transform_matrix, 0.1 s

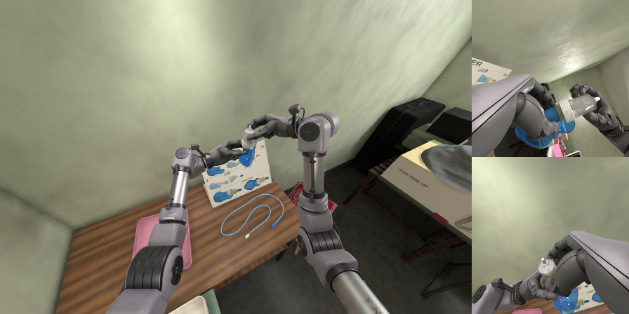R 668 -163 542, 11 86 -50, 99 -16 -5, 28, tips 15 25 124, 22 68 125, 5 69 125, -12 43 56, -28 41 51. L 672 -151 473, -44 -86 25, -86 49 16, 22, tips 10 -25 124, 22 -61 124, 5 -62 124, -12 -44 56, -28 -40 51. Base. Head -13 44. Camera 240 -18 866, 70 -16 -70, -22 -98 0
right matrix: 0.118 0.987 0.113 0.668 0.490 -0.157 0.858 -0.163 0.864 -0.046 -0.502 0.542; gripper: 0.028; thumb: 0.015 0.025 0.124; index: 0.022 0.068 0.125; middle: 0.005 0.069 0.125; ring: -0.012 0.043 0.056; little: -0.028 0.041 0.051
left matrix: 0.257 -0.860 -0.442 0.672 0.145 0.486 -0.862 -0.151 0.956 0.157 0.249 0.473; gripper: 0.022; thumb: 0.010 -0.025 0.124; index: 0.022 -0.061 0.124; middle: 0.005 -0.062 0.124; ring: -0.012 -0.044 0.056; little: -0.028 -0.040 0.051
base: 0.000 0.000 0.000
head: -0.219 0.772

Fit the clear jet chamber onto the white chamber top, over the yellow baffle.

right matrix: 0.118 0.987 0.113 0.668 0.490 -0.157 0.858 -0.163 0.864 -0.046 -0.502 0.539; gripper: 0.013; thumb: 0.021 0.068 0.105; index: 0.020 0.046 0.117; middle: 0.005 0.047 0.115
left matrix: 0.257 -0.860 -0.441 0.672 0.145 0.486 -0.862 -0.151 0.955 0.157 0.250 0.473; gripper: 0.007; thumb: 0.014 -0.045 0.119; index: 0.021 -0.051 0.121; middle: 0.005 -0.054 0.121; ring: -0.012 -0.043 0.056; little: -0.027 -0.039 0.051
head: -0.217 0.773
